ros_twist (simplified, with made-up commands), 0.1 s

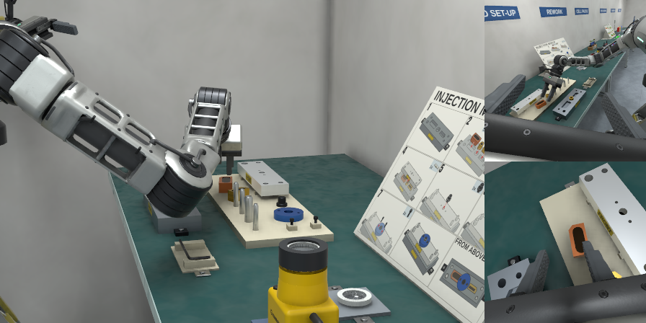R 497 4 68, 31 58 -75, 88 -48 0, 50. L 253 288 318, 34 -94 -7, -89 -29 -35, 110. Base. Camera -229 -1406 471, 48 85 -24, 87 -49 0

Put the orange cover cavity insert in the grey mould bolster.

right_twist: {linear: {x: 0.085, y: 0.036, z: -0.036}, angular: {x: 0.24, y: -0.12, z: -0.02}}
right_gripper: {position: 0.050}
left_twist: {linear: {x: 0.000, y: 0.000, z: 0.000}, angular: {x: 0.00, y: 0.00, z: 0.00}}
left_gripper: {position: 0.110}
cmd_vel: {linear: {x: 0.000, y: 0.000}, angular: {z: 0.00}}
